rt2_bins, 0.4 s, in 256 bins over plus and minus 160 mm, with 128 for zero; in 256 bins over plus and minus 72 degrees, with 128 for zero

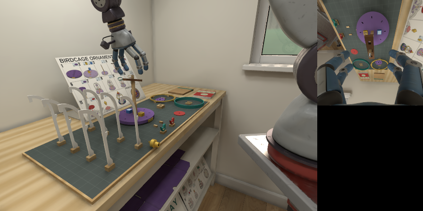R 709 -398 1018, -26 -19 -95, 76 -64 -8, 92, tips 19 -56 147, 18 53 147, -18 53 147, -18 -53 147. Base. Camera 641 311 1105, -4 -94 -33, -100 5 -2

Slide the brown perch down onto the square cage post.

0 124 124 130 125 137 133 125 128 136 128 128 117 128 128 117 128 128 139 128 128 128 128
